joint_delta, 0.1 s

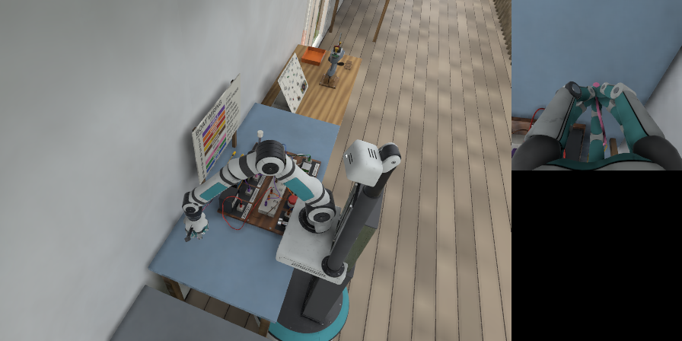R joints -22 33 105 0 42 66, 549 196 877, 0 0 -100, 72 -69 0, 1, tips 0 -9 144, 8 -3 145, 5 7 145, -5 7 145, -9 -3 145. Torso joints 663. Base. Camera 70 810 2196, 21 -62 -76, -93 -37 4

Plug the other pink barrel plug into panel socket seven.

R509447519499535476520t500521485i470510474m482475474r518475474l529510474 B500500500
